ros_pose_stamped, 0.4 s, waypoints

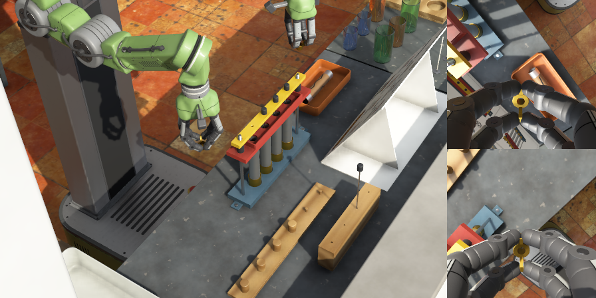R 491 -220 965, 0 0 -100, -71 -70 0, 0, tips 18 -8 146, 18 8 146, -18 7 146, -18 -8 146. L 497 207 969, 0 0 -100, -75 66 0, 0, tips 18 7 146, 18 -8 146, -18 -8 146, -18 7 146. Base. Camera 1269 -1147 2147, -43 56 -71, 82 56 -6
right_pose: {position: {x: 0.4906, y: -0.2196, z: 0.9652}, orientation: {x: -0.923, y: 0.384, z: -0.001, w: 0.001}}
right_gripper: {position: 0.0000}
right_thumb: {thumb_x: 0.0185, thumb_y: -0.0076, thumb_z: 0.1462}
right_index: {index_x: 0.0184, index_y: 0.0075, index_z: 0.1463}
right_middle: {middle_x: -0.0184, middle_y: 0.0074, middle_z: 0.1464}
right_ring: {ring_x: -0.0184, ring_y: -0.0077, ring_z: 0.1463}
left_pose: {position: {x: 0.4971, y: 0.2072, z: 0.9689}, orientation: {x: -0.413, y: 0.911, z: 0.000, w: 0.001}}
left_gripper: {position: 0.0000}
left_thumb: {thumb_x: 0.0184, thumb_y: 0.0069, thumb_z: 0.1462}
left_index: {index_x: 0.0184, index_y: -0.0082, index_z: 0.1461}
left_middle: {middle_x: -0.0184, middle_y: -0.0084, middle_z: 0.1461}
left_ring: {ring_x: -0.0184, ring_y: 0.0067, ring_z: 0.1464}
base: {forward: 0.0000, left: 0.0000, turn_left: 0.000}

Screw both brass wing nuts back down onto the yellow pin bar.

right_pose: {position: {x: 0.5255, y: -0.1608, z: 0.9734}, orientation: {x: -0.968, y: 0.250, z: 0.000, w: 0.000}}
right_gripper: {position: 0.0004}
right_thumb: {thumb_x: 0.0185, thumb_y: 0.0009, thumb_z: 0.1423}
right_index: {index_x: 0.0184, index_y: -0.0042, index_z: 0.1407}
right_middle: {middle_x: -0.0184, middle_y: -0.0051, middle_z: 0.1409}
right_ring: {ring_x: -0.0184, ring_y: 0.0056, ring_z: 0.1407}
left_pose: {position: {x: 0.5268, y: 0.1548, z: 0.9749}, orientation: {x: -0.721, y: 0.693, z: 0.001, w: -0.001}}
left_thumb: {thumb_x: 0.0184, thumb_y: -0.0022, thumb_z: 0.1422}
left_index: {index_x: 0.0184, index_y: 0.0039, index_z: 0.1402}
left_middle: {middle_x: -0.0184, middle_y: 0.0052, middle_z: 0.1397}
left_ring: {ring_x: -0.0184, ring_y: -0.0065, ring_z: 0.1400}
base: {forward: 0.0001, left: 0.0002, turn_left: 0.000}
